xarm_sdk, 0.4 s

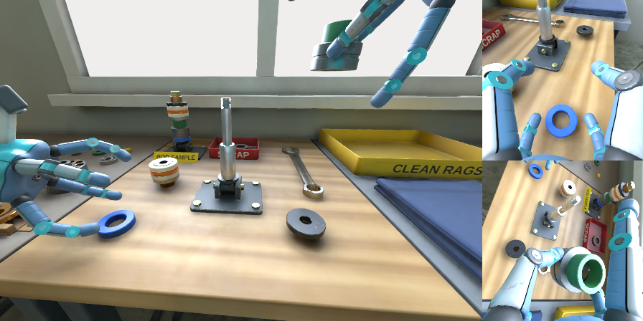R 408 -108 247, 31 63 -71, 89 -45 0, 47, tips 0 -7 123, 83 0 119, 0 54 123, -76 0 122. L 379 196 71, 21 -88 -41, -62 -45 65, 91, tips 0 52 123, 52 0 123, 0 -52 124, -52 0 123. Base. Camera 170 1 211, 91 1 -41, 1 -100 0
right.set_servo_cartesian([407.6, -108.0, 246.6, 179.9, -44.4, 63.6])
right.set_gripper_position(319)
right.move_thumb(0.0, -7.2, 122.8)
right.move_index(83.1, 0.0, 118.8)
right.move_middle(0.0, 53.5, 122.8)
right.move_ring(-75.7, 0.0, 121.9)
left.set_servo_cartesian([379.5, 196.2, 71.0, 122.7, -39.8, -8.9])
left.set_gripper_position(610)
left.move_thumb(0.0, 52.0, 123.4)
left.move_index(51.7, 0.0, 123.3)
left.move_middle(0.0, -52.0, 123.5)
left.move_ring(-52.0, 0.0, 123.4)
base.move(0.0, 0.0, 0.0)

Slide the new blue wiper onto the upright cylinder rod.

right.set_servo_cartesian([407.7, -108.2, 247.6, 179.6, -44.4, 63.8])
right.set_gripper_position(219)
right.move_thumb(0.0, 22.7, 98.0)
right.move_index(84.8, 0.0, 117.3)
right.move_middle(0.0, -4.6, 98.0)
right.move_ring(-75.6, 0.0, 122.0)
left.set_servo_cartesian([382.0, 191.4, 38.7, 122.7, -39.9, -8.8])
left.set_gripper_position(611)
left.move_thumb(0.0, 52.1, 123.4)
left.move_index(52.0, 0.0, 123.3)
left.move_middle(0.0, -51.9, 123.6)
left.move_ring(-51.5, 0.0, 123.3)
